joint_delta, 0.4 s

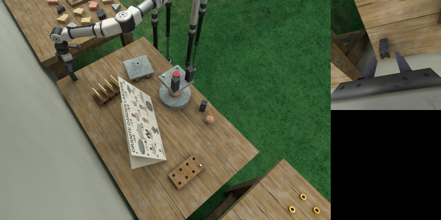R joints 9 88 95 53 -85 -74 143, 827 -419 122, 19 -11 -98, 46 89 -1, 52. Torso joints 627. Base. Camera 1306 448 1042, -42 -18 -89, -40 92 0

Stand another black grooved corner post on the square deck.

R539468498422506518560500
